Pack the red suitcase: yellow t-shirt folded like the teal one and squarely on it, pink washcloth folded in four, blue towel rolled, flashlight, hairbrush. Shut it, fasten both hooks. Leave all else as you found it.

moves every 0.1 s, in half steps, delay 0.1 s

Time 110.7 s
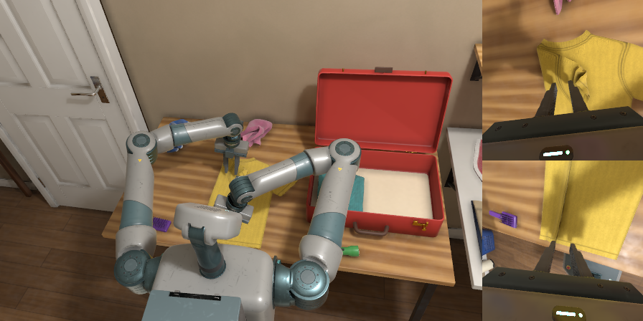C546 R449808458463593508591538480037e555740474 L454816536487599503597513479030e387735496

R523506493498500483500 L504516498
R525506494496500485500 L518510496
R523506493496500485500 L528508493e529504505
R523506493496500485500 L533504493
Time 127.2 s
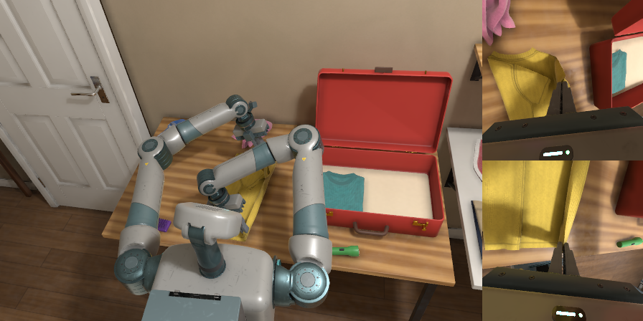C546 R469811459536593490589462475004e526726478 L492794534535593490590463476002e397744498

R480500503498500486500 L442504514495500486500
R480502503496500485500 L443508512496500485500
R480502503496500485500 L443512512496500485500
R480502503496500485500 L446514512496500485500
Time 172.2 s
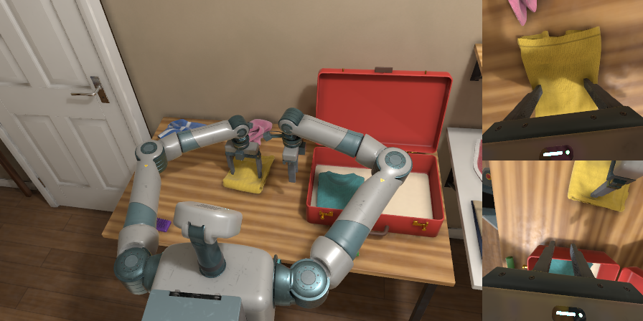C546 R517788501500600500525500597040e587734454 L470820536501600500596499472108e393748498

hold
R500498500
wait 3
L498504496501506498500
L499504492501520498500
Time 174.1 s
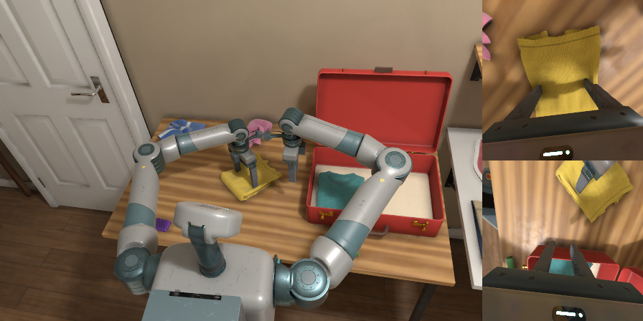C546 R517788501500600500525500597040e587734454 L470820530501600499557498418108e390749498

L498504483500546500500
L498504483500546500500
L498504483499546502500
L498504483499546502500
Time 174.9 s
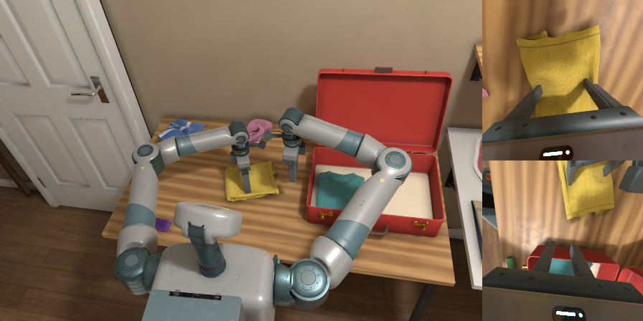C546 R517788501500600500525500597040e587734454 L470820526501600499509499400108e389751498

L496504485500546500500
L496504485500546500500
L495504486500540500500
L497504490
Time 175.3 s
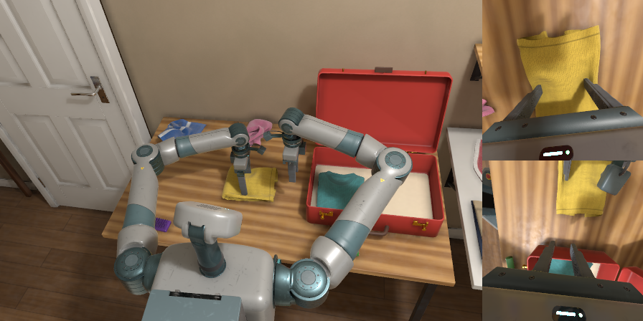C546 R517788501500600500525500597040e587734454 L470820524500600499484499401108e389751498

hold
hold
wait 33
L498502496500502500500
L498504493499514502500
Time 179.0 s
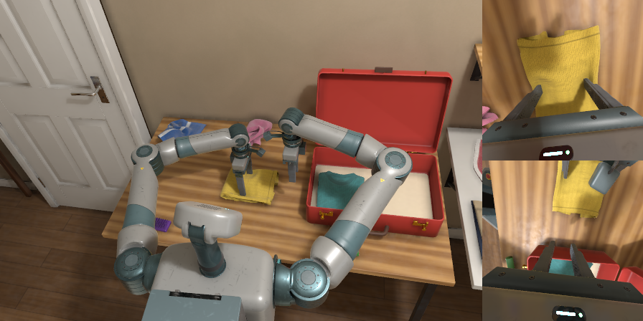C546 R517788501500600500525500597040e587734454 L470820523500600499476499403108e388751498

L496504489499528502500
L496504485499540502500
L496502485499544502500
L498502483500546500500
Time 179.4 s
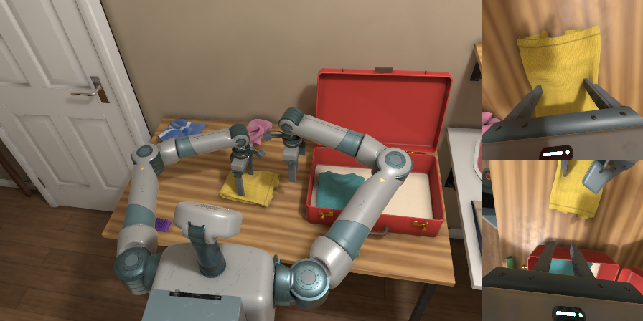C546 R517788501500600500525500597040e587734454 L470820522499600498465498406108e389751498

L498504483500546500500
L498504483500546500500
L496504485500546500500
L496504485500546500500
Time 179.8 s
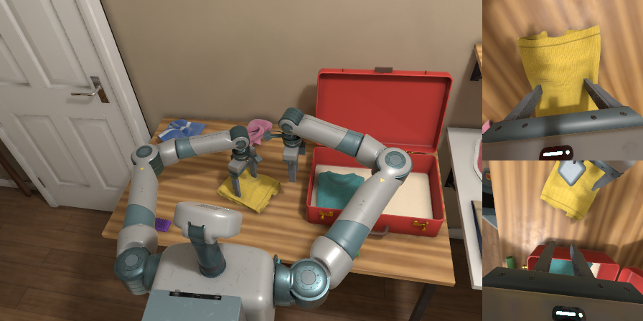C546 R517788501500600500525500597040e587734454 L470820520499600499443498418108e388752498

L496504485500546500500
L496504485499546502500
L498504483497546500500
L498504483497546500500
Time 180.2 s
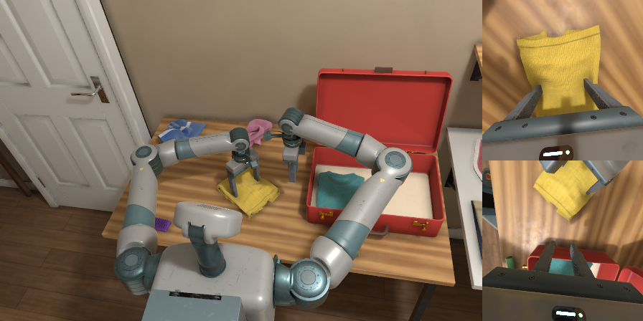C546 R517788501500600500525500597040e587734454 L469820518499600499424499435108e388752498

L498504483500546500500
L497504488500546500500
L497504490500546500500
L498504493500546500500
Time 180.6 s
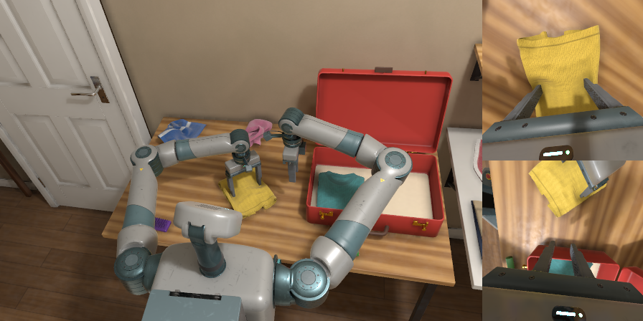C546 R517788501500600500525500597040e587734454 L469820515498600499410498457108e387753498

L496504495500546500500
L497504498500546500500
L497504498497546500500
L498504499497546500500
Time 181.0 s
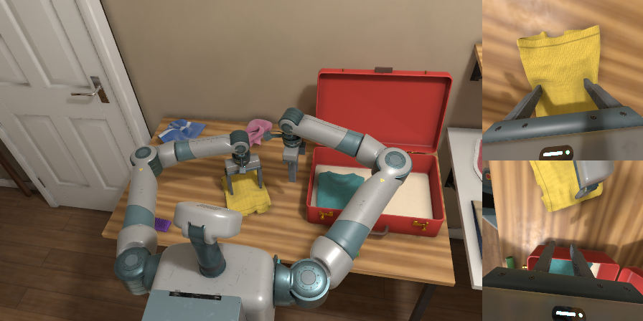C546 R517788501500600500525500597040e587734454 L469820515498600500402498481108e387753498

L500504497500546500500
L500504497500546500500
L498504496500546500500
L498504499500534500500
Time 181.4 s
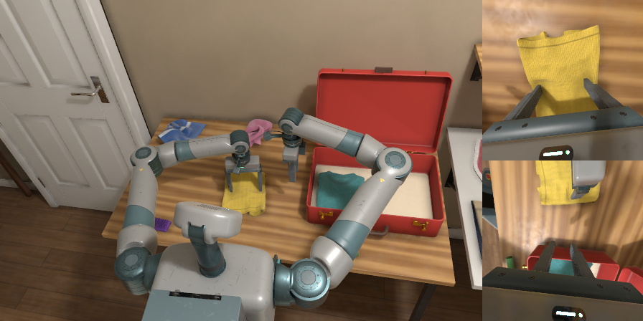C546 R517788501500600500525500597040e587734454 L469820515498600500400498507108e387753498

L498504499500520500500
hold
hold
hold
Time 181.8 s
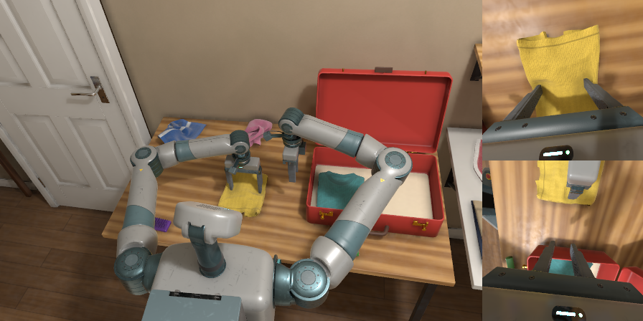C546 R517788501500600500525500597040e587734454 L469820515498600500402498521108e387754498

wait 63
R497500500500498500500 L500490497
R496502505500496500503 L500476497500498497500
R495502506 L500464497500496497500
R496502509500496500504 L497462498500492497500
R496502509 L497464498500490497500
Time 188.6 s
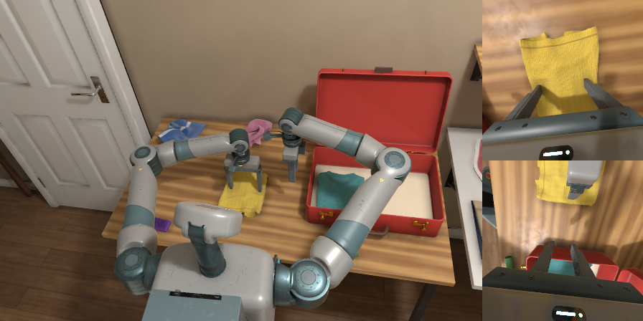C546 R517788501500600500523500597043e586734455 L469818515499600500402499520108e387752498

R494504511 L498468499501488498495
R493506512 L497472500500486500500
R492506511 L494478501500484500495
R492506514 L489482504500480500500
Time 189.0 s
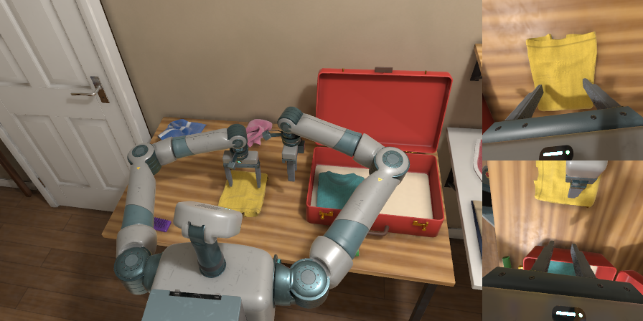C546 R516789503500600500522500597044e585735456 L469812515500600500401500514103e386750498

R491506516 L484484508500474500495
R490506517 L480484513500470500500e487488498
R488508516499500502500 L476484515500466500495
R487508518 L475484516500462500500
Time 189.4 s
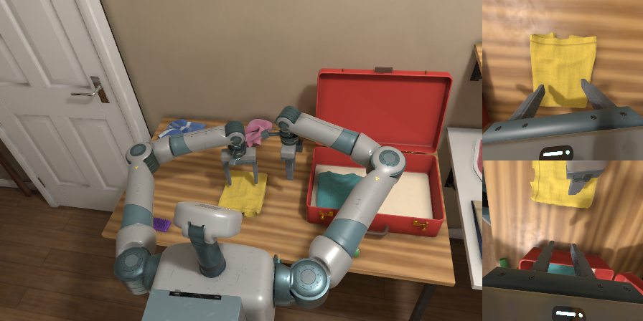C546 R515790506500600500522500597044e583736458 L467810516500600500400500500094e384748497

R485508519497500500500 L474486518500458500495
R484508521 L473486519500456500500
R484510521 L469488521500456500496
R483510522497500500500 L469490521500456500500
